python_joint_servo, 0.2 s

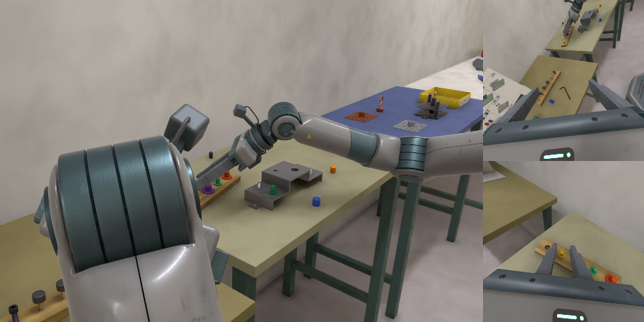R joints 61 18 -53 82 -137 62 17, 842 -10 66, 64 42 -64, 56 -83 0, 33. L joints -4 66 49 124 -78 88 -33, 460 464 261, 63 -47 -62, -75 -57 -33, 128. Torso joints 624. Base. Camera 103 716 544, 59 -71 -38, -76 -65 2
right.servo_j([1.069, 0.315, -0.928, 1.439, -2.383, 1.078, 0.290])
right.gripper.move(0.033)
left.servo_j([-0.070, 1.156, 0.854, 2.171, -1.353, 1.542, -0.577])
left.gripper.move(0.128)
torso.move(0.624)
base.move(0.000, 0.000, 0.000)

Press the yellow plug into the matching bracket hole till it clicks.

right.servo_j([1.065, 0.316, -0.925, 1.438, -2.381, 1.071, 0.289])
base.move(0.000, 0.000, 0.001)
